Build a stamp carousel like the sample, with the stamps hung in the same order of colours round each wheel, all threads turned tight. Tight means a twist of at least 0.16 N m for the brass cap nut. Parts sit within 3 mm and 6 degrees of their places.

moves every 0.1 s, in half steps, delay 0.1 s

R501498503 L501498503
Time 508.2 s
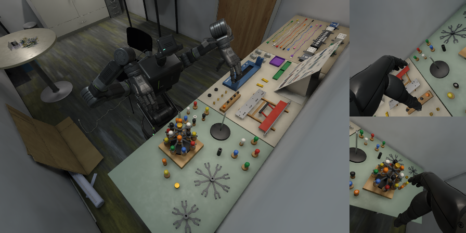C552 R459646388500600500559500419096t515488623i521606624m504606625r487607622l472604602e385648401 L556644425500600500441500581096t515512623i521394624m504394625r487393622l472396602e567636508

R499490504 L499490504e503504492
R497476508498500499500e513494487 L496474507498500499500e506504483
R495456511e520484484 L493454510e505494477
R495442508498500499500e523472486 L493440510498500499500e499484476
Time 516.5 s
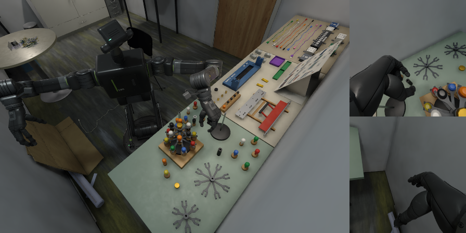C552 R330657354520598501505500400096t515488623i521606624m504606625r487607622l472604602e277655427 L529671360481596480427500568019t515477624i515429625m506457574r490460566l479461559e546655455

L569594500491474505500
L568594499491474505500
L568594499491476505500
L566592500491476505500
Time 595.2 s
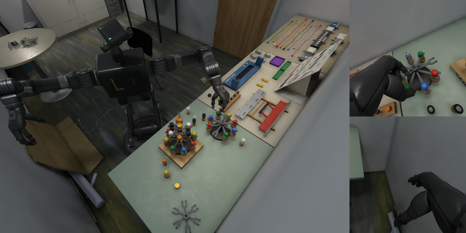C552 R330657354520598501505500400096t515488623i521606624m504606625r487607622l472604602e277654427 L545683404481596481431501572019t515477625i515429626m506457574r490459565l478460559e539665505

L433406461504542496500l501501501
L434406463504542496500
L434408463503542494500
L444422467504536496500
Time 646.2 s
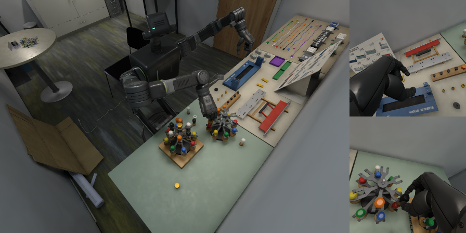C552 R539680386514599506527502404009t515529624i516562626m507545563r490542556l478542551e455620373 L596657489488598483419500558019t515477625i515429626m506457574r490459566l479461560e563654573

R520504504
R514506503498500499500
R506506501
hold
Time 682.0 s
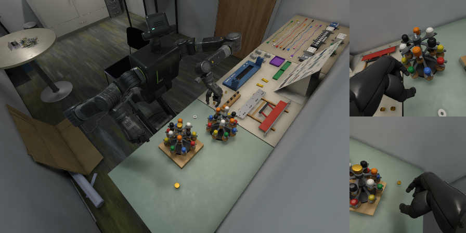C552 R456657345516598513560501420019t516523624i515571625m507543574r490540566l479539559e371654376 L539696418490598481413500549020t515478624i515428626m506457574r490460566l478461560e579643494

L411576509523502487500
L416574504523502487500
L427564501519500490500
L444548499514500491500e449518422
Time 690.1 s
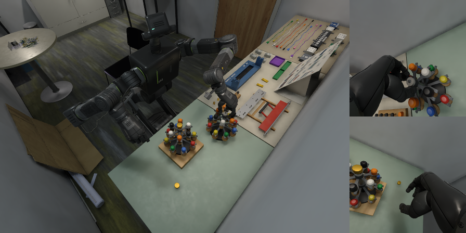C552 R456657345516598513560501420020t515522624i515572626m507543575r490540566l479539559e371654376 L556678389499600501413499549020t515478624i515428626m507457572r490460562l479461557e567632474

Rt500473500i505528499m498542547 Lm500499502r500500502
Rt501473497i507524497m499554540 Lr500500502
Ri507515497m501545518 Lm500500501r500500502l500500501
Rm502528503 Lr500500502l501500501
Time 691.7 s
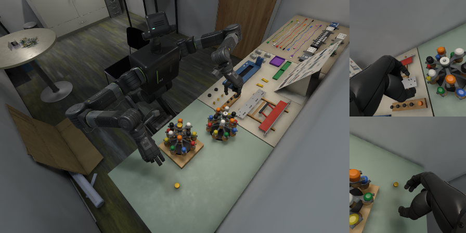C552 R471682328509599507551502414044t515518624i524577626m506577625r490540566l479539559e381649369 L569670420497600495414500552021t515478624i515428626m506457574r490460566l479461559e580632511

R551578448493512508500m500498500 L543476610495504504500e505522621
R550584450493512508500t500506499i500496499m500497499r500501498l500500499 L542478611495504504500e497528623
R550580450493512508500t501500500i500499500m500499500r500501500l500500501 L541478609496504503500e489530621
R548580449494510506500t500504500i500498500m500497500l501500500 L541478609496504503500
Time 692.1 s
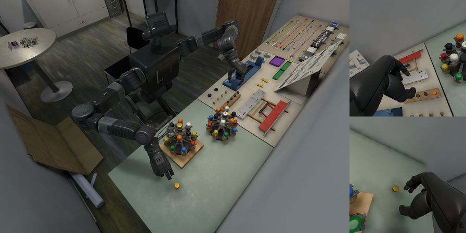C552 R480699318504600504545502410037t515521624i524573625m506574625r490540565l478539559e394645363 L577666440494599492416500554021t515478624i515428626m506457574r490460566l479461559e580637535

R542566457495510504500t500498500i500501500m500500501r500500501l500500501 L541478609495502504500
R531552467495508504500i500501500 L542480611495502504500
R520530479t500498500m500501500 L542478611494504503500
L540478610494504503500
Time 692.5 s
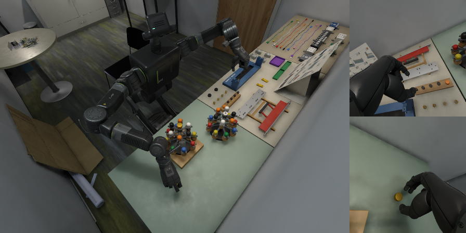C552 R487711310500600501539501408038t515520624i524573625m506573626r490541566l478539560e405645359 L585662461492599488417500556021t515478624i515428626m506457574r490460566l479461559e574645556

L539478608495504504500
R499496502 L538480602496504503500
L536482590496502503500
L526486569496502503500
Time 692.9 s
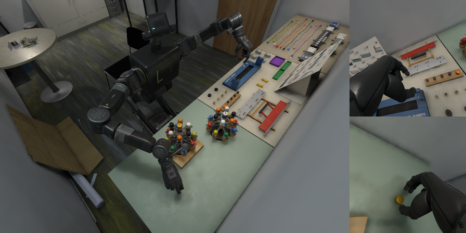C552 R488712309500600501539501408039t515520624i524574625m506574625r490541566l478539560e406646359 L593658481490598485419500558021t515478624i515428626m506457574r490460566l479461559e565653570

L516490543
L506494519
hold
hold
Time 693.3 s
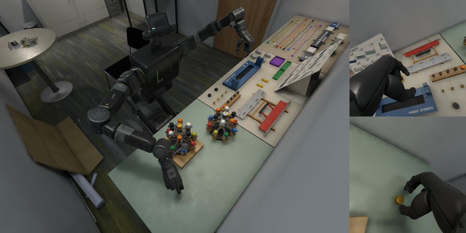C552 R488712309500600500539500408039t515520624i524574625m506574625r490541566l478539560e406646359 L596657488488598484419500559021t515478624i515428626m506457574r490460566l479461559e563654573

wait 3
L498498499
hold
hold
L497498501
hold
hold
R500518500
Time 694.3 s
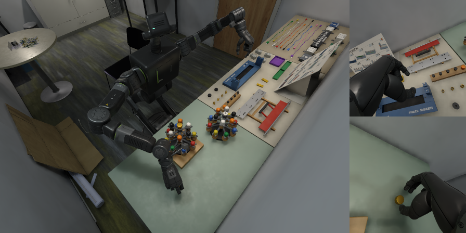C552 R488712309500600500539500408039t515520624i524574625m506574625r490541566l478539560e406646359 L596657488488598484419500559021t515478624i515428626m506457574r490460566l479461559e563654573

R498538499t500503500i500497500m500497500
R498550499t500508500i500492500m500492500
R499544497t500503500i500497500m500498500
R500528500t500505499i500498499m500498499r500500499l501500499
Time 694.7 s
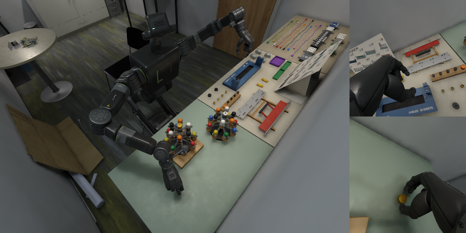C552 R488719309500600501539501408030t515524624i524569625m506569625r490541566l478539560e407648359 L596657488488598484419500559021t515478624i515428626m506457574r490460566l479461559e563654573

Rt500500501i500498500m500498500r500499500l501500500
Rt500503500i500496500m500495500
Rt500503501r500500501
Rt500505500i500496500m500496500
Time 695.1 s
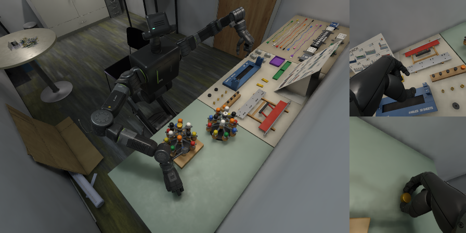C552 R488721309500600501539501408025t515526624i524566625m506566625r490540566l479539560e408649358 L596657488488598484419500559021t515478624i515428626m506457574r490460566l479461559e563654573

Ri500499500m500499500
R498486499t500507498i500498499m500498499r500500498l500500498
R498464499500498500500t501511497i499496499m500496498r500500497
R508436507498492499500m500495498l501500497
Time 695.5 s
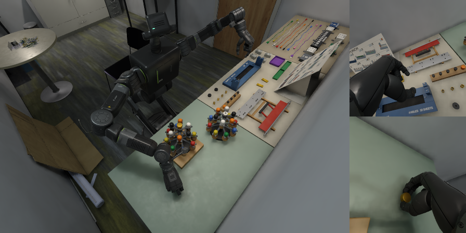C552 R488719309500600500539500408021t515529624i524565625m506566625r490540565l479539558e407648359 L596657488488598484419500559021t515478624i515428626m506457574r490460566l479461559e563654573

R524414520500486500500t501511497i499494499m500493498r500500497l501500497e497466505
R545406534500478500500r500500497
R566408547500472500500l500500498
R576420557500470500500r499500497l500500498
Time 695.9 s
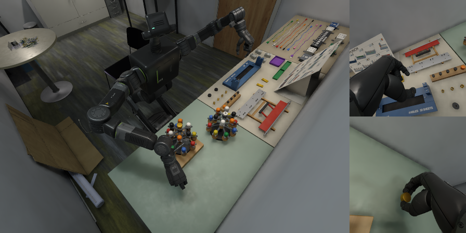C552 R496703314500600500551500414020t515529624i524564625m506565625r491540561l479539555e409642359 L596657488488598484419500559021t515478624i515428626m506457574r490460566l479461559e563654573

R579424563500468500500
R579430568500468500500r500500497l500501498
R577438576500468500500e546466504
R575446584500468500500e549464506
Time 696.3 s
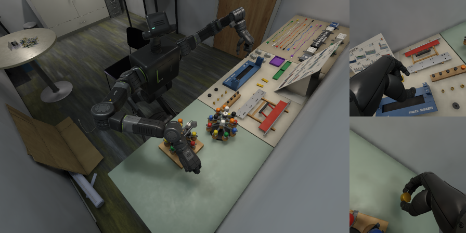C552 R511690327500600500568500427020t515529624i524564625m506565625r490540558l479540553e417636360 L596657488488598484419500559021t515478624i515428626m506457574r490460566l479461559e563654573

R573454592500468500500r500501498l500501498
R571456595501468498500
R570462597501468498500
R568464596500470500500r499502499l500501499
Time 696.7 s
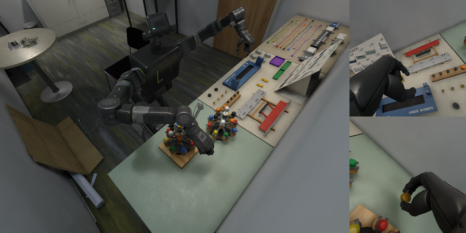C552 R527681347500600500583500445020t515529624i524564625m506565625r491541557l478541551e426631361 L596657488488598484419500559021t515478624i515428626m506457574r490460566l479461559e563654573

R568466598500470500500
R565464599500468500500e561472517
R564464600502468501500
R565462599499468502500
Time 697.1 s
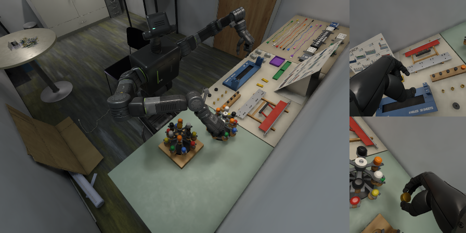C552 R541674366499600500593501463020t515529624i524564625m506565625r490542556l478542551e438626364 L596657488488598484419500559021t515478624i515428626m506457574r490460566l479461559e563654573

R565464599499470502500
R563464598500470500500
R561464597502470501500
R548482579500476500500
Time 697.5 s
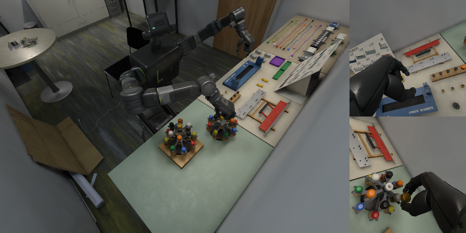C552 R552669383498600499598502480020t515529624i524564625m506565625r490542556l478542551e452624369 L596657488488598484419500558021t515478624i515428626m506457574r490460566l479461559e563654573

R531508551500484500500
R511524522
R500516504e506504501
Re501496503
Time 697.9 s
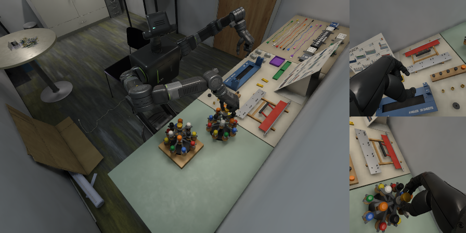C552 R556671390498600499599502487020t515529624i524564625m506565625r490542556l478542551e457625371 L596657488488598484419500559021t515478624i515428626m506457574r490460566l479461559e563654573

hold
hold
hold
hold
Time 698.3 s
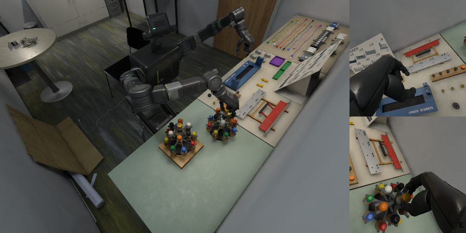C552 R556671390498600499599502487020t515529624i524564625m506565625r490542556l478542551e457624371 L596657488488598484419500559021t515478624i515428626m506457574r490460566l479461559e563654573

R496498498
hold
R496498498
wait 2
R496498500501498498500
R493498501502498496500
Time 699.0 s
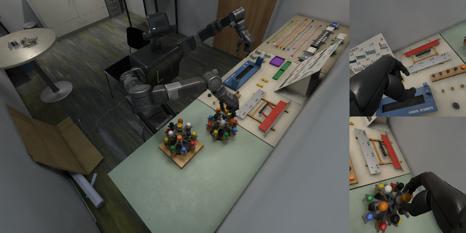C552 R556672389498600499599502487020t515529624i524564625m506565625r490542556l478542551e457625371 L596657488488598484419500559021t515478624i515428626m506457574r490460566l479461559e563654573

R493500501503500495500
R494500499503500495500
hold
R496498500501500498500
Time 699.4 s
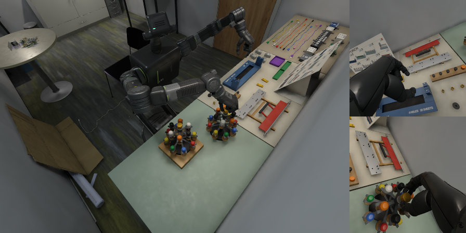C552 R556672389501600500599499488020t515529624i524564625m506565625r490542556l478542551e455626369 L596657488488598484419500559021t515478624i515428626m506457574r490460566l479461559e563654573

R497496501
R497496501
hold
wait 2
R498498499502500501500
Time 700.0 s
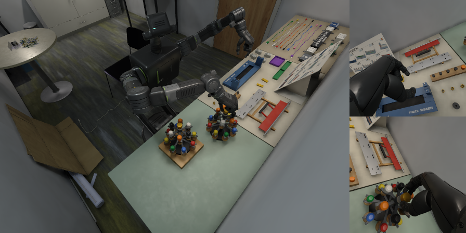C552 R556672389501600501599499488020t515529624i524564625m506565625r490542556l478542551e455626369 L596657488488598484419500559021t515478624i515428626m506457574r490460566l479461559e563654573

R498500499
R498502499t501510497m499493497r500501500
R497504501
hold
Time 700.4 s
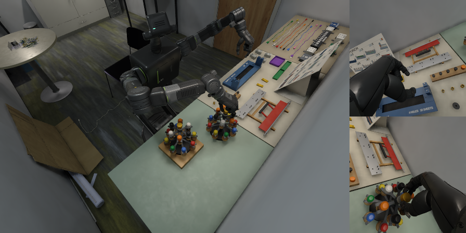C552 R556673389500600501599500488020t515528624i524564625m506564625r490543556l478542551e455626369 L596657488488598484419500559021t515478624i515428626m506457574r490460566l479461559e563654573

hold
hold
R498500499499532502500
R497500501499564502500
R497498501500582500500
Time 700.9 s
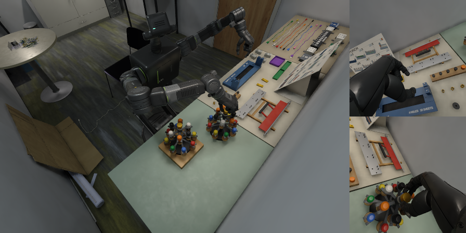C552 R556673389500600501597500476020t515528624i524563625m506564625r490543556l478542551e457622372 L596657488488598484419500559021t515478624i515428626m506457574r490460566l479461559e563654573

R497498501500584500500
R497500501500586500500e546456557
R497498501500588500500
R497498501500586500500
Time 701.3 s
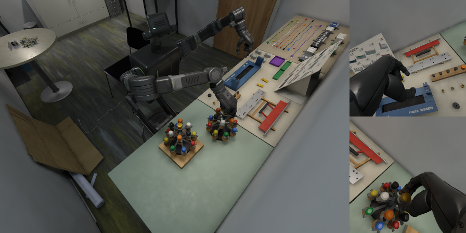C552 R556673389501600501569500428020t515528624i524563625m506564625r490543556l478542551e464614382 L596657488488598484419500559021t515478624i515428626m506457574r490460566l479461559e563654573

R497498501500584500500
R497498501499586502500
R497498501499586502500
R497498501500586500500e569542540
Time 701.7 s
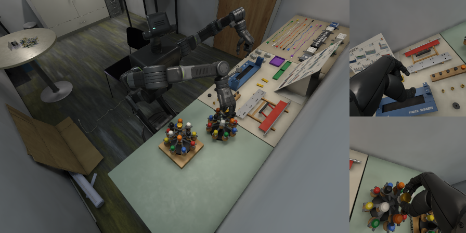C552 R556673389501600500512500401020t515528624i524563625m506564625r490543556l478542551e476613393 L596657488488598484419500559021t515478624i515428626m506457574r490460566l479461559e563654573

R497498501498584499500e569570524
R498498499500584500500e569584524
R497498501500580500500
R497494501500554500500
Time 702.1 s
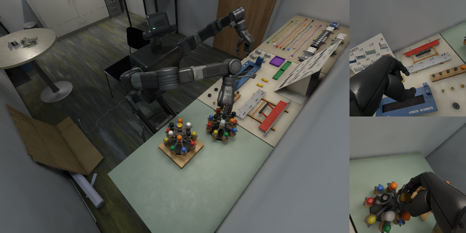C552 R556673389501600500464500407020t515528624i524563625m506564625r490543556l478542551e488626398 L596657488488598484419500559021t515478624i515428626m506457574r490460566l479461559e564654573

R497490501500524500500
hold
hold
hold
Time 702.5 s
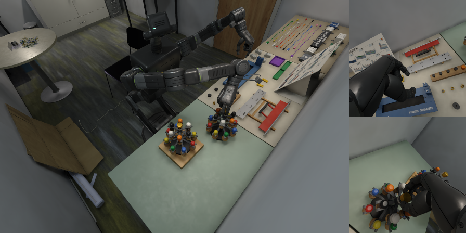C552 R556672389501600500449500414020t515529624i524564625m506565625r490543556l478542551e490627401 L596657488488598484419500559021t515478624i515428626m506457574r490460566l479461559e563654573

hold
R497498501502454501500t500505499i500497499m500497499e477490467
R497500501501408503500t500499500i500499500m500499500
R495498502502376501500i500501500m500501500
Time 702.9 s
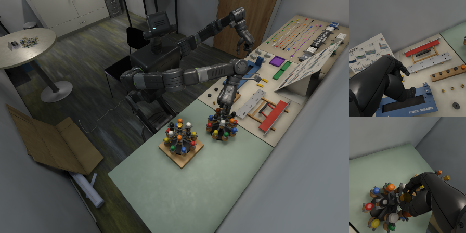C552 R556672389500600500474500404021t515529624i524564625m505565625r490543556l478542551e486625395 L596657488488598484419500559021t515478624i515428626m506457574r490460566l479461559e563654573

R495500502500374500500t500498500i500502500m500502500
R496500503500372500500t500498500i500503500m500503500e413512409
R497500501500374500500t500502500i500498500m501499500r500497510l501497509
R496498498502376501500t500507499i499495499m501496499r500497509l501497508
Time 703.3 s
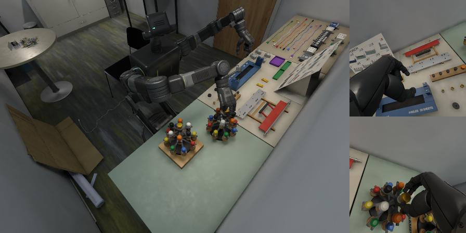C552 R556673390499600500563500422024t516527624i524565626m506567625r490541561l479540555e469626378 L596657488488598484419500558021t515478624i515428626m506457574r490460566l479461559e564655572

R496496498503376499500t500511498i499493499m500494499r500499505l501499504
R496498498503380499500t500511497i499494498m500494498r500500497l500501498
R496498498501388498500t500511497i499494498r500500497l501500497
R496498498501448498500m500494498r500500497l501500498
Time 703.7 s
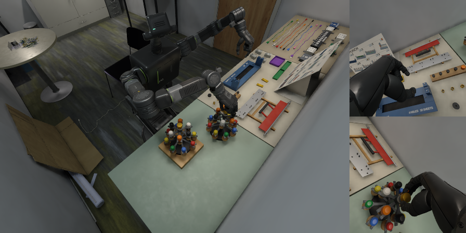C552 R556672390499600499598501480020t516529624i524564625m506565625r490540561l479540555e458635367 L596657488488598484419500559021t515478624i515428626m506457574r490460566l479461559e564655572

R496498498501528498500r500500497l500501498
R498498499502590501500t499511497l500500498
R498498499500616500500t499507498i500496499m500496498r500501497l500500498
R498498499500624500500l500501498
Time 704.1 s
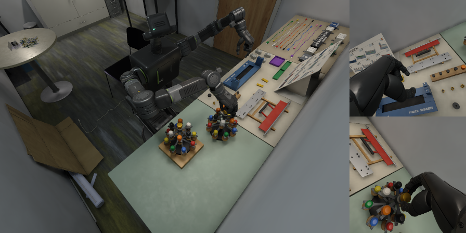C552 R556673390499600500584501445020t515529624i524564625m506565625r490541558l479540553e462630371 L596657488488598484419500558021t515478624i515428626m506457574r490460566l479461559e564655573

R498498499500628500500t500508498i499495499
R498498499500628500500m500495499r500501499
R497498501498626499500t501510498r500501499l500501499
R497498501498624499500
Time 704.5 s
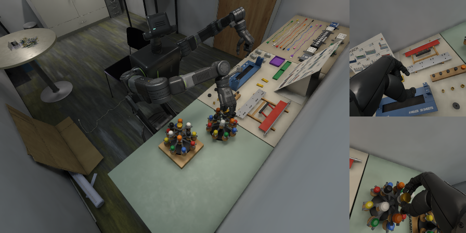C552 R556673389500600501515501401020t514529624i524563625m506565625r490542557l478541551e478625385 L596657488488598484419500559021t515478624i515428626m506457574r490460566l479461559e564655572

R497498501498624499500r499501499
R496498500499588502500t501506499i500497500m500497499r500501500e562516574
R495498502499504502500t500501500i500499500m500499500r500500501
R496498500500426500500t500499500i500501500m500501500r500499501
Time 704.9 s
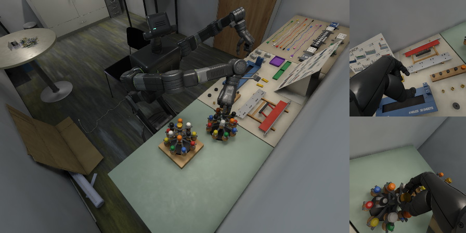C552 R556673389499600500462500407021t515529624i524564626m506566626r490543556l478542551e488627397 L596657488488598484419500559021t515478624i515428626m506457574r490460566l479461559e564654573

R494498499501384498500t500498500r500499500
R496498500501374498500t499497500i500502500m500502500
R497498501500374500500t500497500i500502500m500503500
R497498501500374500500t500502500i499498500m500499500r500498509l501497509
